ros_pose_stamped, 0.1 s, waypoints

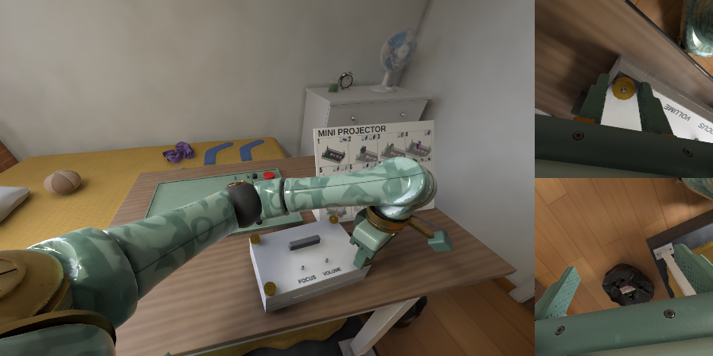R 401 -442 981, 0 0 -100, -56 83 0, 110. L 518 19 882, 0 0 -100, -94 33 0, 34. Base. Head 36 35. Camera 184 51 1284, 66 47 -58, 58 -81 0
right_pose: {position: {x: 0.4014, y: -0.4422, z: 0.9806}, orientation: {x: 0.292, y: -0.956, z: -0.001, w: 0.002}}
right_gripper: {position: 0.1100}
left_pose: {position: {x: 0.5185, y: 0.0194, z: 0.8824}, orientation: {x: 0.578, y: -0.816, z: -0.001, w: 0.000}}
left_gripper: {position: 0.0341}
base: {forward: 0.0000, left: 0.0000, turn_left: 0.000}
head: {pan: 0.620, tilt: 0.617}

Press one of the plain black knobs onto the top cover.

right_pose: {position: {x: 0.4011, y: -0.4419, z: 0.9814}, orientation: {x: 0.292, y: -0.956, z: -0.001, w: 0.002}}
left_pose: {position: {x: 0.5187, y: 0.0216, z: 0.9009}, orientation: {x: 0.578, y: -0.816, z: 0.000, w: 0.001}}
head: {pan: 0.615, tilt: 0.620}
